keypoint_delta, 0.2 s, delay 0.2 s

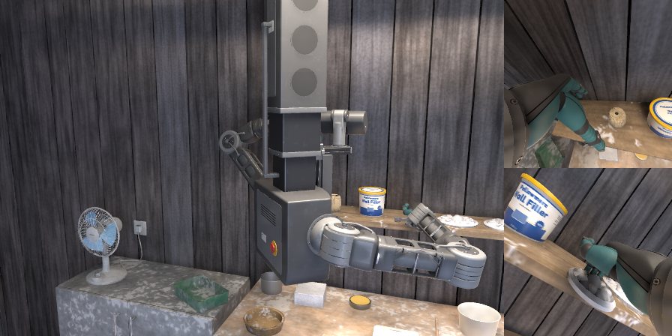R 661 505 1577, 25 77 59, 30 -64 71, 0, tips 55 91 68, 21 74 126, 4 73 126, -13 74 122. L 279 241 1706, 28 96 7, 14 3 -99, 96, tips 15 12 123, 21 -106 124, 4 -106 125, -13 -107 122. Base. Camera 952, 0 17 99, 100 1 0

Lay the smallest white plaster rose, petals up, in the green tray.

R500479496499500502499500501t506463536i500499500m500500499r500500500 L500500500 B500500500
